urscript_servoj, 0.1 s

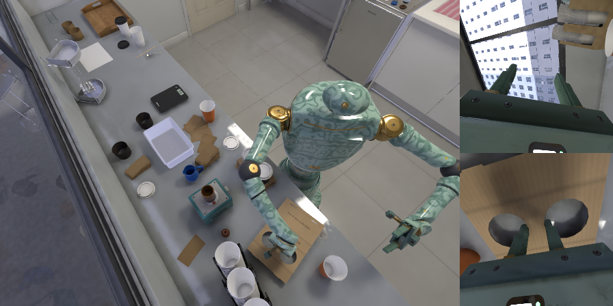R joints 104 23 -114 69 128 -85 100, 590 -175 44, 2 0 -100, -55 -84 -1, 31. L joints 77 65 -89 102 38 51 79, 550 201 261, 48 -77 41, 57 -8 -82, 70. Torso joints 329. Base. Camera 765 -319 1199, -48 -11 -87, -14 99 -5
servoj([1.8158, 0.4077, -1.9886, 1.2042, 2.2374, -1.4895, 1.7536]) # right
rq_move(183) # right
servoj([1.3515, 1.1358, -1.5518, 1.7814, 0.6693, 0.8839, 1.3776]) # left
rq_move(93) # left
set_torso([0.329])
set_base([0.000, 0.000, 0.0000])

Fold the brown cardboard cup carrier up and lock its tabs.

servoj([1.9154, 0.3999, -1.9730, 1.3452, 2.1918, -1.5042, 1.8004]) # right
rq_move(197) # right
servoj([1.3718, 1.0806, -1.5300, 1.7687, 0.7192, 0.8163, 1.3788]) # left
